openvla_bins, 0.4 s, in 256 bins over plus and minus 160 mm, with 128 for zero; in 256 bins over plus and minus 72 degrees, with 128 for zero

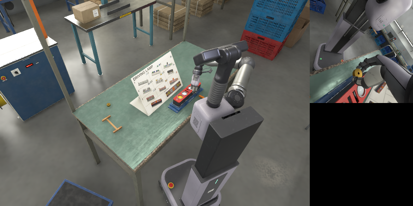R 281 -88 1426, -1 68 73, -34 69 -64, 20, tips 13 23 104, 20 55 105, 6 55 105, -9 36 46. Base. Camera 1915, 1 -68 -74

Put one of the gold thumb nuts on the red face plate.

144 92 161 128 140 141 16 128 128 128 128 128 128 128 128 128 128 128 128 128 128 128
